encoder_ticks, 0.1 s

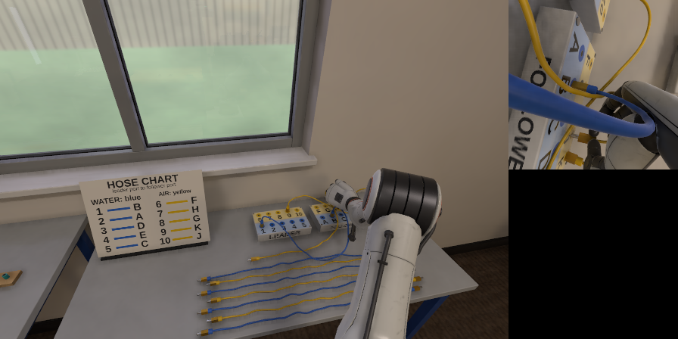R joints 36 43 98 127 40 125, 754 -415 78, 55 -70 -46, 78 62 -1, 0, tips 20 52 156, 27 78 159, 9 65 88, -14 62 79, -32 60 72. Torso joints 469. Base. Camera 28 139 775, 82 -15 -56, -18 -98 0
2454,2532,3161,3491,2500,3469,0,20,52,156,27,78,159,9,65,88,-14,62,79,-32,60,72,469,0,0,2048

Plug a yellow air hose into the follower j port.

2454,2536,3161,3493,2503,3465,0,27,76,143,31,54,143,9,65,88,-14,62,79,-31,60,72,468,0,0,2048
